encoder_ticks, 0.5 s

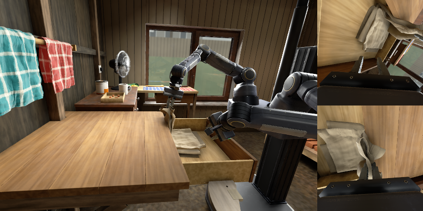R joints 3 61 33 75 -63 60 -40, 605 -65 890, 20 0 -98, 98 -1 20, 10. L joints 70 84 79 102 119 -66 -139, 441 178 844, 0 -74 -67, 32 -64 70, 42. Torso joints 527. Base. Camera 761 783 1156, -10 -95 -28, -99 10 4
2082,2741,2422,2900,1336,2729,1597,10,2845,3008,2952,3205,3403,1300,468,42,527,0,0,2048

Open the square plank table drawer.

2082,2740,2422,2900,1337,2729,1596,6,2832,3071,2927,3224,3331,1328,308,42,527,0,0,2048
